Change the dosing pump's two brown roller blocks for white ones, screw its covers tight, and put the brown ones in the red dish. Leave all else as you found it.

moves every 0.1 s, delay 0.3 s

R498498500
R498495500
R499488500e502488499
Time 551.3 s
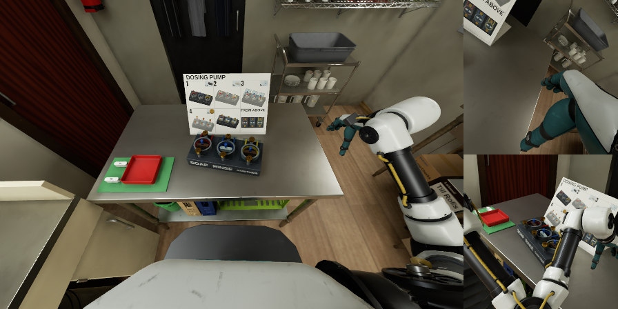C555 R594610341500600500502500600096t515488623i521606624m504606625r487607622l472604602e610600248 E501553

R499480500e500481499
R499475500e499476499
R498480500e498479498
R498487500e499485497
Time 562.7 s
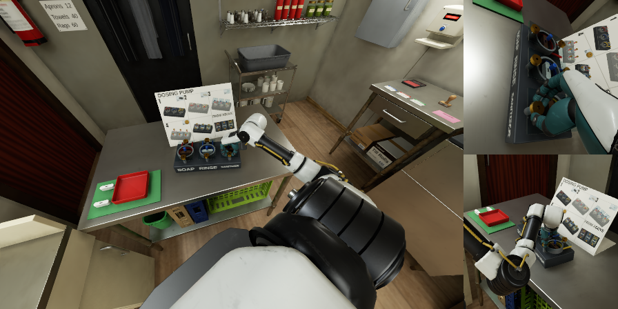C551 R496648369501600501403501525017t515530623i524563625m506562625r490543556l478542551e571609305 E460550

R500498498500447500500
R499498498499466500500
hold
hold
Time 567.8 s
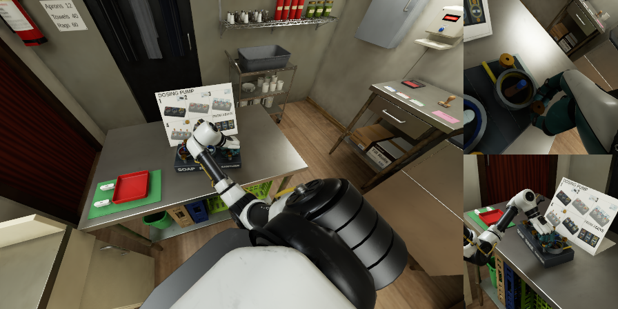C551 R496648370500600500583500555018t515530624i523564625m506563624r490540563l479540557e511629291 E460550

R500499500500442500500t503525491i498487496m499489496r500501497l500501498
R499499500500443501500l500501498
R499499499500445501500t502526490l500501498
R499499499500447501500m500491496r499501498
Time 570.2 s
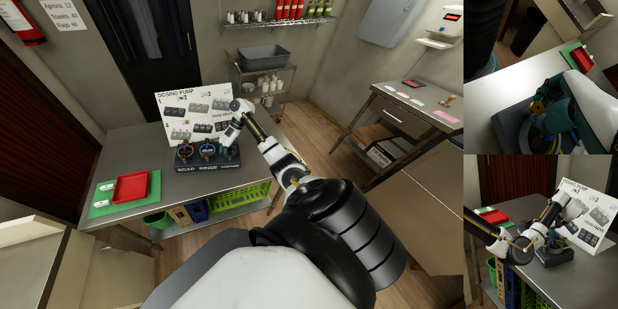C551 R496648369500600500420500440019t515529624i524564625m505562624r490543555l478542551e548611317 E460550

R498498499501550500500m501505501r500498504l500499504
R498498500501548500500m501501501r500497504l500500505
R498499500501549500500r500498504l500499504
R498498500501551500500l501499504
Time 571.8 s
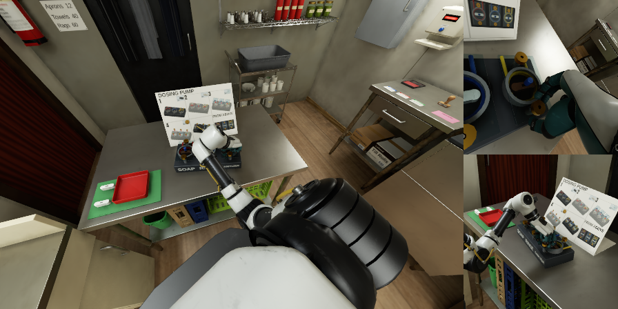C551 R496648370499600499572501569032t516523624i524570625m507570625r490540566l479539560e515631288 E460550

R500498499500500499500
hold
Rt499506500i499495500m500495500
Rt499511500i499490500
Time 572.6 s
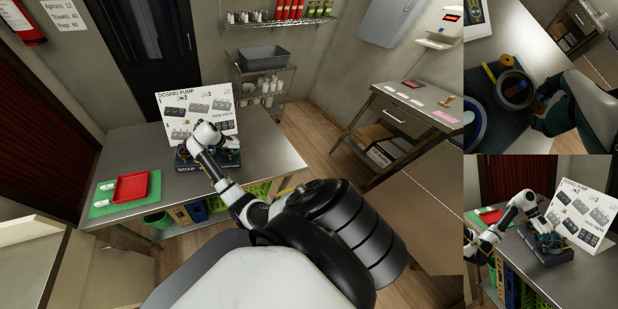C551 R496648370501600500585499553024t515527624i524566625m507567625r490540566l479539560e511629291 E460550

Rt502520494i499491497m499493496r500500497l500500498
Rt502522493i499489497m499492496l501500497
R500498499500495500500m499492496r500500497
R500498499500474501500i498489497m500492497r500500497l501501497
R500498499500454501500r500500497
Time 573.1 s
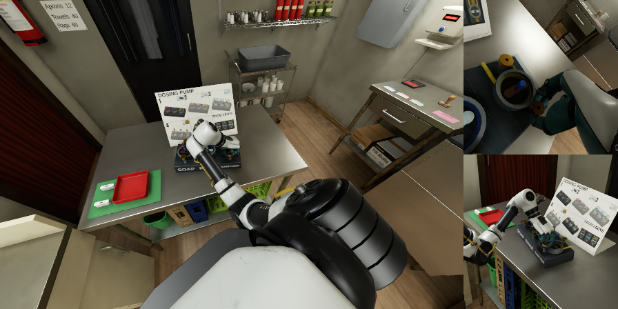C551 R496648370501600500585500553019t515529624i524564625m506563625r490540565l479539559e510629291 E460550

R501498499500443500500l500500498
R500498500500442500500t502521493i498488496m500491496r500500497l500500498
R500499500501443500500t502524492i498487496m500490496l500500498
R499499500501444500500t503528489i498485495m499489495r500501497l500501498
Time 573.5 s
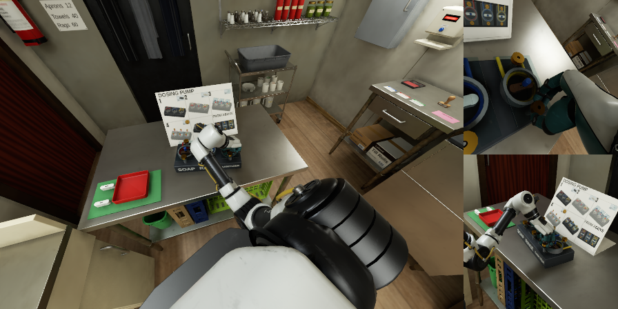C551 R496648370500600499562500578018t515530624i524564625m506563625r490540561l479540555e518632287 E460550

R499498499500445500500l500501498
R499498499499446501500
R499499499499448501500r499501499l500501499
R499499499499449501500
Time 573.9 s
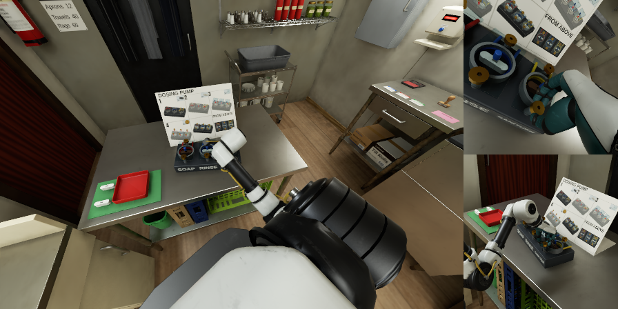C551 R496648370501600501486500599017t515530624i524563625m506562624r490540558l479540553e543632287 E460550

R499498499499450501500
R499498500499452501500t502526490i497485495r500502499l500501499
R499498500499453500500
R499498500500452500500
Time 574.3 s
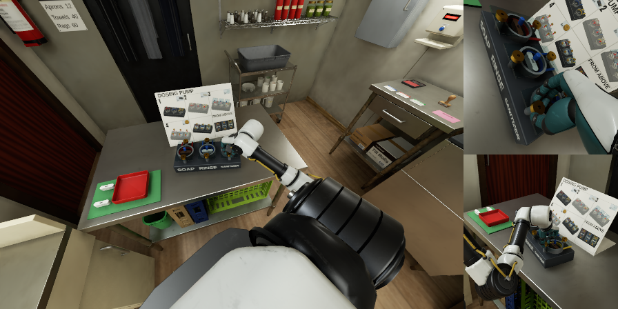C551 R496648369501600500422500562016t516531624i525563625m505562624r490541557l478541552e569616299 E460550

R499499499500449500500
R499498499499447501500
R499498499499444500500
R498498498499458500500
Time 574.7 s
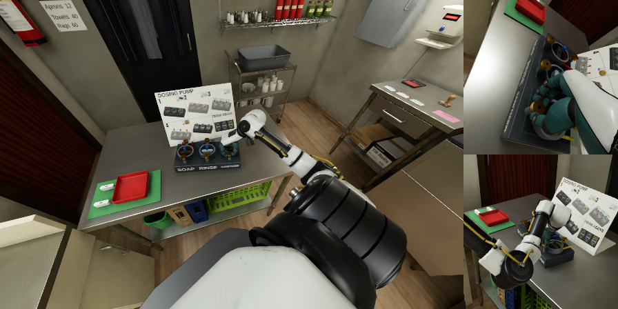C551 R496648369501600500400501498016t516531624i524563625m505562624r490543556l478542551e567609310 E460550

R498498498500480499500t500526490i497484494m501490496
R499498498500495499500
hold
Rt499525491i497486495m500492497
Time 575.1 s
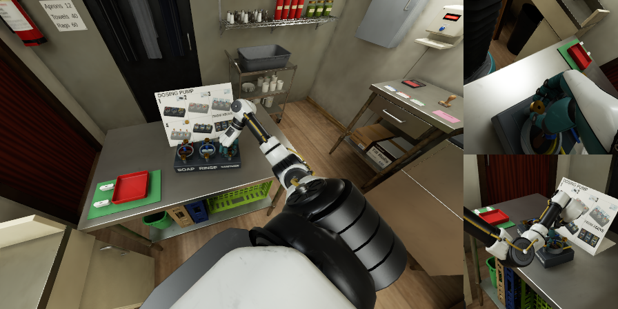C551 R496648369500600500425500434016t517531624i524563625m505561624r490543556l478542551e546611318 E460550

Rt500511497i498494498m500496498
R499498498500502500500t501500500i500501500m500500499
R499498498500518500500t501498500i500503500m500502500
R500499499501540499500t500496500i500505500m500505500
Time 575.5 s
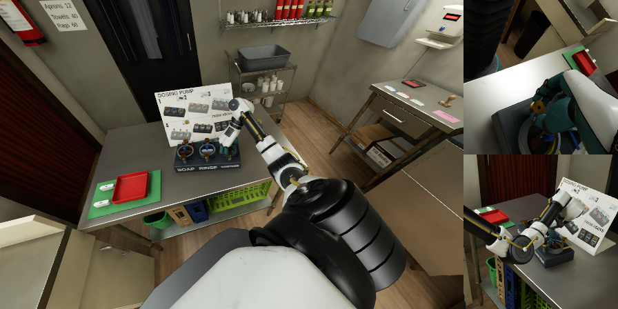C551 R496648369500600500428500430017t516530624i525562625m506562625r490543556l478542551e543611318 E460550

R501499498500553499500t499495500i500507500m500508501r500499502l500499501
R501498497500553500500i499505500r500498506l501497503
R500498498500552501500r500499504l501498506
R499499499501549501500t500499500m501501500r500497504l501499504
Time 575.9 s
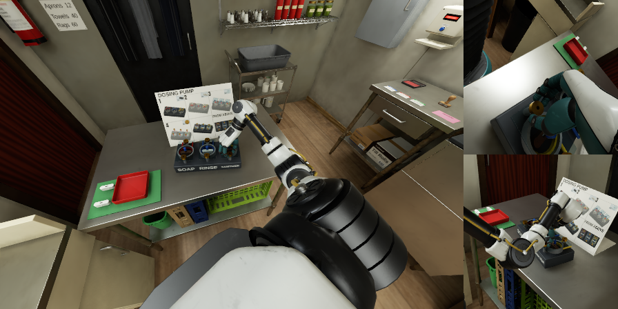C551 R496648370501600500413501451023t516526625i525565625m506564624r490543556l478542551e553611315 E460550

R499499500501548500500r500498504l500500502
R498499500501549500500t500501500l500500502
R498499500501550500500
R499499499501552500500r500500502
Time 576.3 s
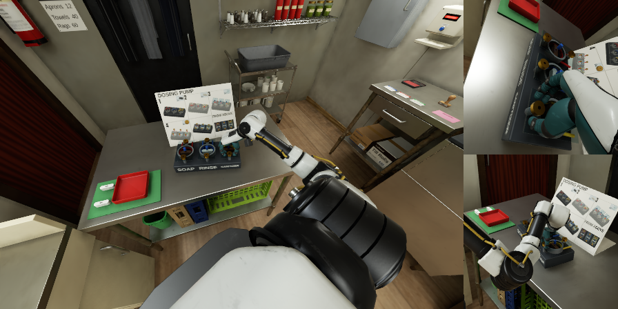C551 R496647369500600499402501522032t515523625i524570625m506570625r490541561l479540556e571609307 E460550

R500499500501553499500l500500502
R499499500500555499500r500501501
R499499499500556499500r500501501
R499499499500557499500
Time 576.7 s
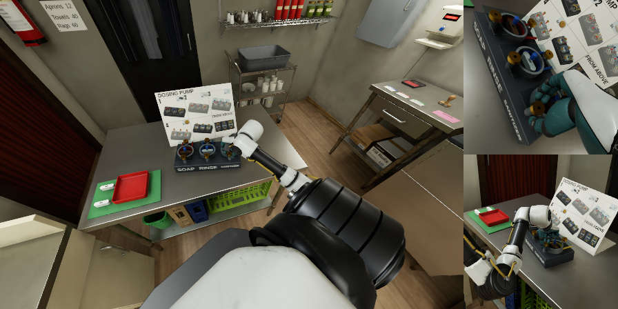C551 R496647370500600500439500579032t516523625i524570625m507570625r490539564l478540557e564621295 E460550

R500499499500558498500l501499501
R499499499500559498500
R499498499500559498500
R499498499500551498500
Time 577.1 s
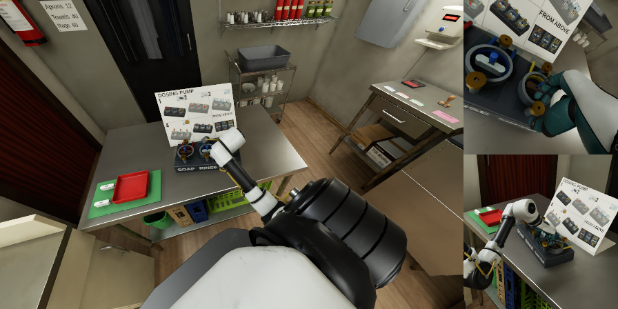C551 R496647370499600500513501599031t516524625i524570625m507570625r490540566l478540559e534634285 E460550

R500497499500530498500
R500498498500511499500
hold
hold
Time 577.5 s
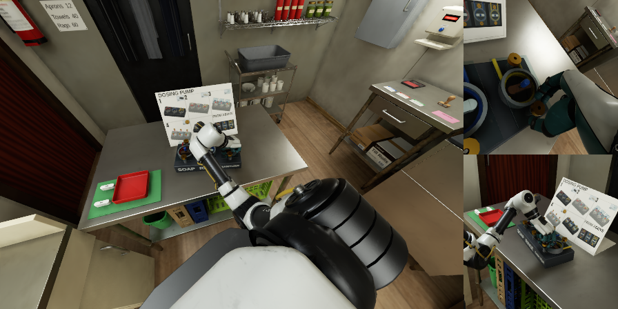C551 R496648370499600500579501561031t516524625i524570625m507570625r490540566l479539560e513630290 E460550

hold
Rt499505500i500496500m500497500
Rt499506500i500490500m500490500
Rt500506500i500495500m500496500
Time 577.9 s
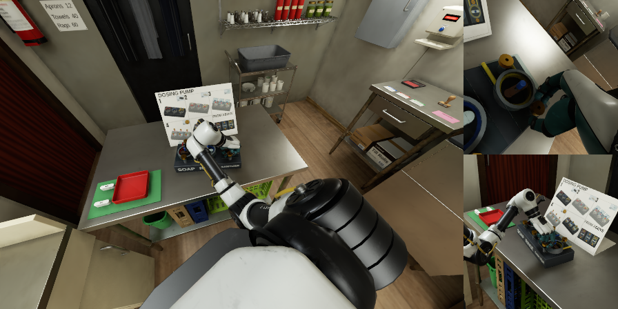C551 R496647370500600500585500553031t516524625i524570625m507570625r490540566l479539560e511629291 E460550

Rt500506500i500495500m500495500
Rt501505499m500499499
Rt501515495i499492497m499493497r500500498l500501498
Rt503525491i498487496m499489495r500500497l500500497
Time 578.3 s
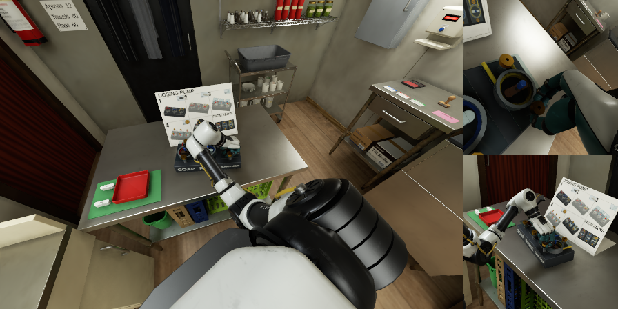C551 R496647370500600500585500553021t515528625i524564626m507564626r490540566l479539560e511629291 E460550

Rt503528489i498486495m499487495l501500497
R500498499500498500500t504528489i498485495m500487495r500500497l501500497
R500498499500481500500r500500497
R500498499500459500500i497485495l500500498
R500498499500445500500r500500497l500500498
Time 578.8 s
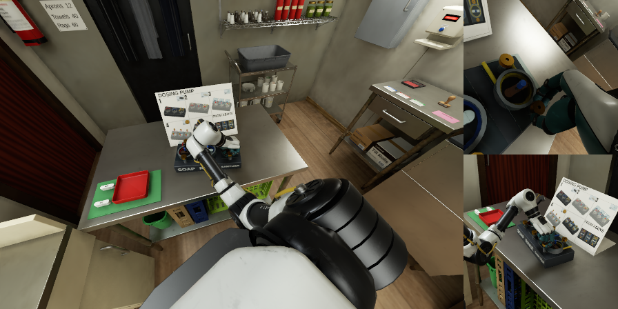C551 R496648370500600500585500553018t514530624i524563625m506563625r490540563l479539557e511629291 E460550

R500498500501442500500
R500498500501442501500r500501497l500501498
R500498500500443501500
R499498500500444500500
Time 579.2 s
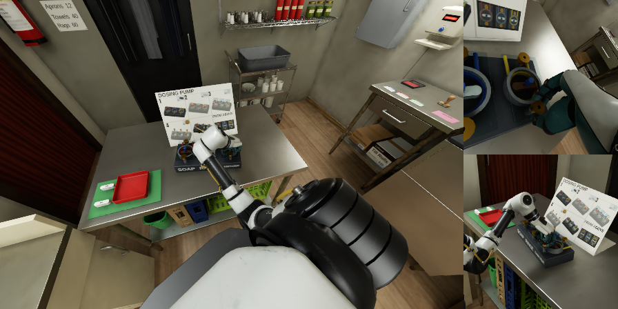C551 R496648370501600499551500586017t515530624i524563625m507563625r490540560l479539555e520633286 E460550

R499498499500446500500r499501498l500501498
R499498499499447501500
R499499499499449501500
R499499499499449501500r500502499l500501499
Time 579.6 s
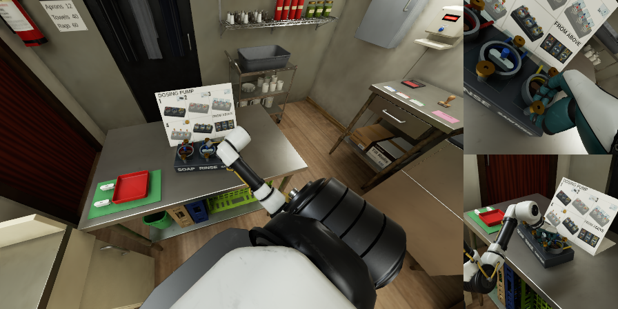C551 R496648370501600500472500596017t516530624i524563625m507562625r490541558l479540553e548630289 E460550

R499498499499452501500
R499498499499453500500
R499499499499452500500
R499499498499450500500
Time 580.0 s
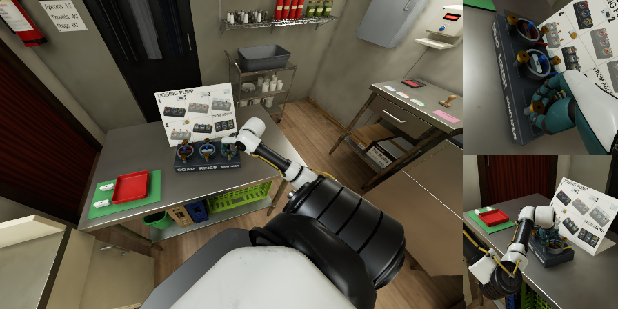C551 R496648369501600501414501552017t515530624i524563626m507562625r490542556l478541551e571613301 E460550

R499498498499447501500
R499499498500444500500
R499498498500452500500
R499498498499474500500
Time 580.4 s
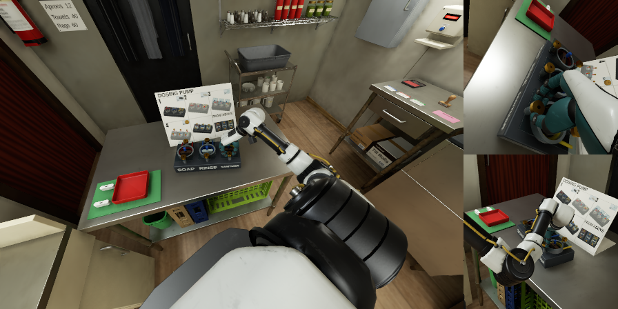C551 R496647370501600500401501486017t515530624i524563626m507562625r490543556l478542550e564609311 E460550

hold
hold
R500498497501500499500
hold
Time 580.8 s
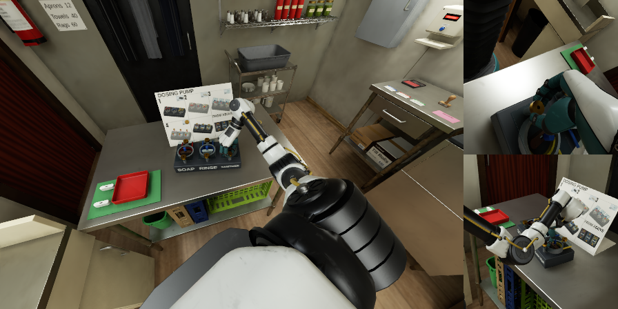C551 R496647369500600500428499431017t516530624i524563625m507561625r490543556l478542550e544611318 E460550

hold
R500498498t501516495i499492497m499494497
R500498498500505500500t500502500i500499500m500499500
R500498498501525500500t500498500i500502500m500502500
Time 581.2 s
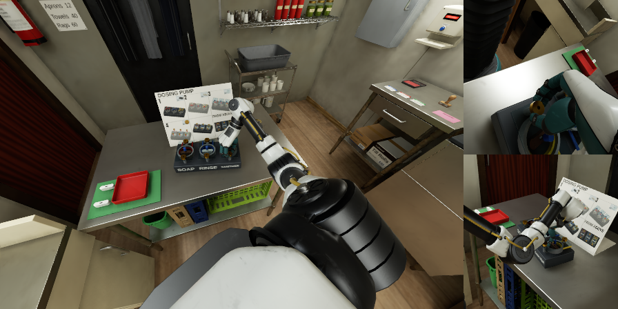C551 R496647369500600500429500430017t516530624i524563625m507561625r490543556l478542550e543611318 E460550

R501498499501546499500t500497500i500505500m501504500
R502499498500554500500t501495499i500508500m500508500r500499502l500499501
R501499499500553500500t501495499m500508500r500498504l500499503
R499499499501550500500t500497500i500503500m499507500l501498506
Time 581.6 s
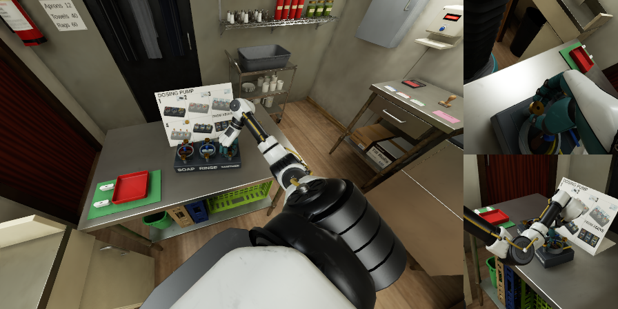C551 R496647369500600500420500440021t515527625i524563626m507562625r490543556l478542550e549611317 E460550

R498498500501549501500t499500500m500502500r500499506l501499504
R498498500501549501500m500499500r500499505
R498498499501549500500r500500504l501498503
R498499499501551500500r500500502
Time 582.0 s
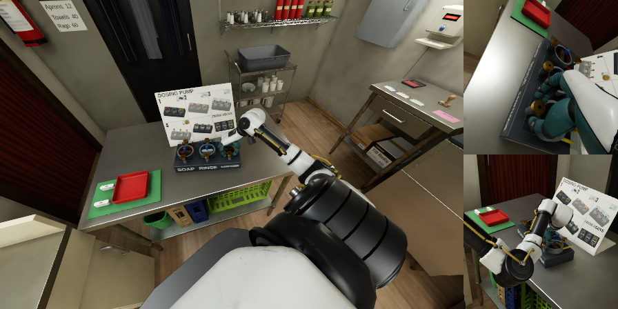C551 R496647369501600499400501509034t516522624i524571626m507571625r490541559l478541553e568609309 E460550

R498498500502552500500r500500502
R499498500502554499500r500500502l500500501
R499498500501555499500l500501501
R499499500500556499500
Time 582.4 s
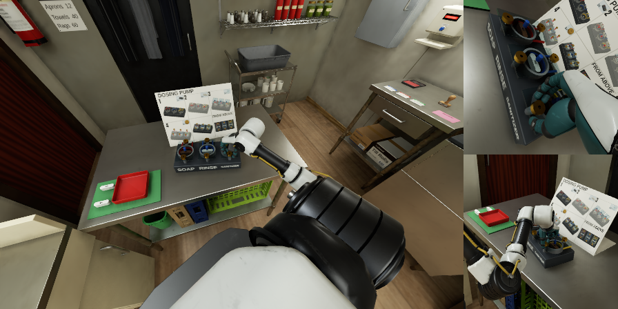C551 R496647369500600499430501571032t515523624i524570625m507570625r490541564l479538558e567618297 E460550

R499498500500557499500
R499498499500559498500l500500501
R499498499501559498500
R499498499501559498500
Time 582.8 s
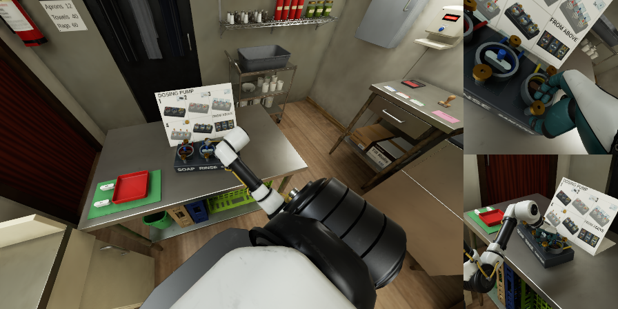C551 R496647370499600499498501600032t515523624i524570625m507570625r490541566l479539559e539633286 E460550

R500497499501545498500
R500497499501523499500
hold
hold
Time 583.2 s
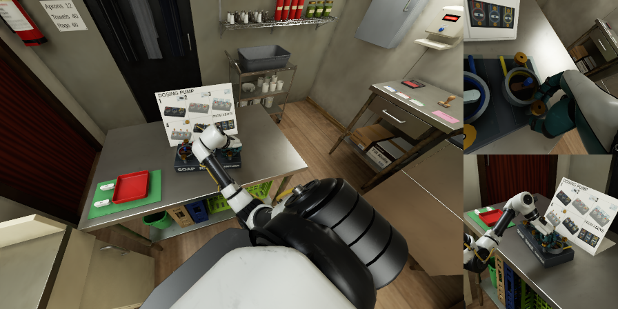C551 R496648370499600499572501569032t515523624i524570625m507570625r490541566l479539560e515631289 E460550

R500497499
hold
hold
hold
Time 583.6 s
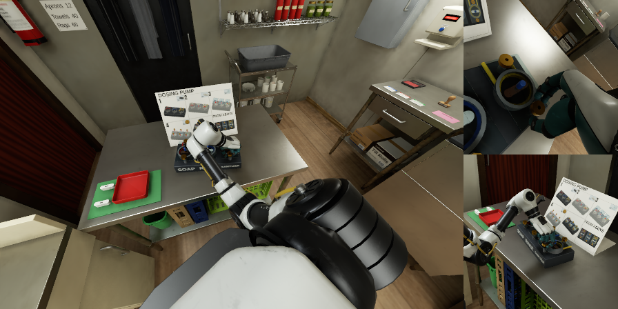C551 R496647370500600500585500553032t515523624i524570625m507570625r490541566l479539560e511629291 E460550

hold
Rt500507500i500495500m500494500
Rt500510500m500490500
R500498499t500506500i500495500m500496500
Rt500498500i500494500m500495500
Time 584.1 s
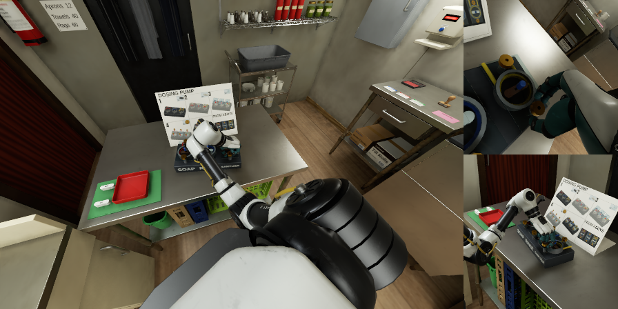C551 R496647370500600500585500553032t515523624i524570625m507570625r490541566l479539560e511629291 E460550

Rt500501500i500497500m500499500
Rt501512497i499495499m499494498r500500499l500500499
Rt503524493i498492497m499490496r500500497l501500497
Rt503531488i498489495m499487494
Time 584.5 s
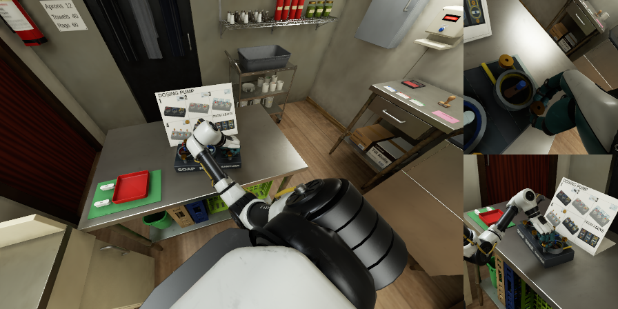C551 R496647370500600500585500553022t515527625i524564626m507564626r490541566l479539560e511629291 E460550

R500498499500495500500t502521493i499493497m500492496r500500497l501501497
R500498499500475500500m500491496r500500497l501501497
R501498499500454500500
R501498499500443500500t502522492i498491497m500490496r500500497l500500498
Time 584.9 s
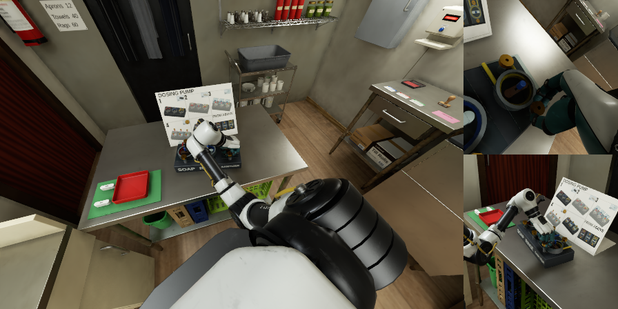C551 R496647370500600500584500554018t515530624i524563625m506563625r490540564l479539557e511629291 E460550

R501498500500441500500t502525491i498489497m499489496r500500497l500500498
R500498500501442500500t502527489i498488496m499488495l500500498
R500498500501443501500r500501497l500501498
R499498500500445501500
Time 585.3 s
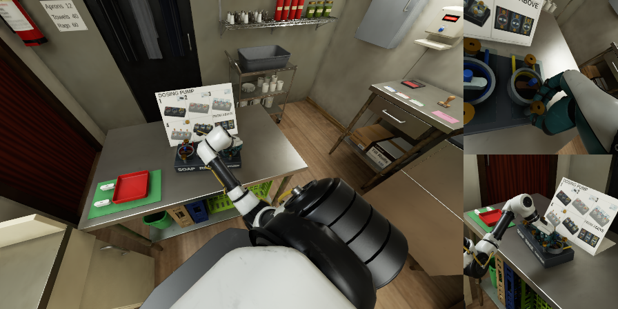C551 R496647370500600499536501593018t516530624i524563625m506562625r490540560l479540554e522633286 E460550

R499498500500446500500t500527490l500501499
R499498499500447500500
R499498499499448501500i498487496r499501499l500501499
R499498499499450501500
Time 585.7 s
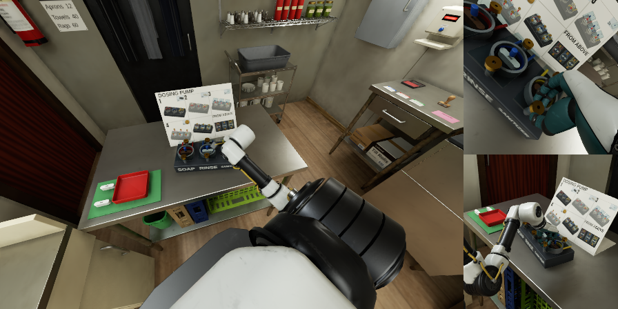C551 R496647370501600500458500591017t517530624i524563625m506561625r490541557l479541552e551629290 E460550

R499498499499452501500
R499499499499453501500
R499498499499451500500
R499498499499449500500t499526490r500501499
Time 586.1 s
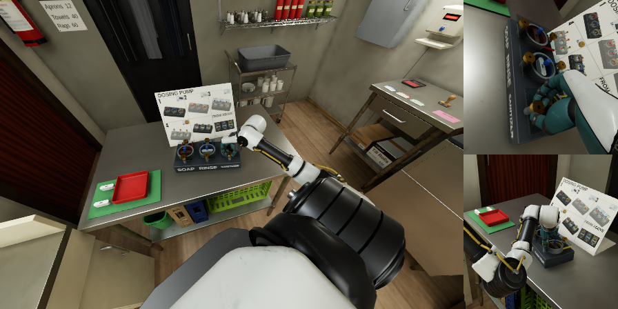C551 R496647369501600501408501540017t516530624i523564625m506562625r490542556l478542551e571612302 E460550

R499499499499447500500
R500498499500444500500
R499498498500457500500
R499498498500480500500
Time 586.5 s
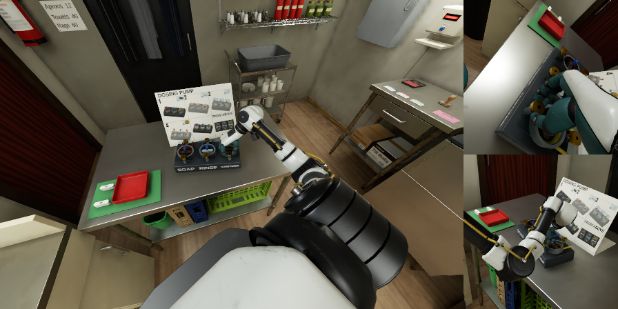C551 R496647370501600500404501471017t515530624i523564625m505562625r490542556l478542551e562610312 E460550

hold
hold
Rt502524491i499489496m500490495
R500498499500505499500t501511497i499495498m500495498
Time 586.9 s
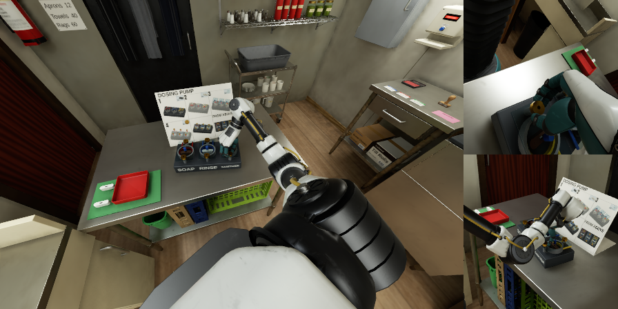C551 R496647369500600500428500430017t513530624i523563625m506562625r490543556l478542551e544611318 E460550

R500498499500524499500t500499500i500501500m500501500
R500498499501544499500t500498500i500503500m500502500
R501498499501554500500t500496500i500505500m500504500
R501499499501554501500t501494500i500507500m500506500r500499502l500499501
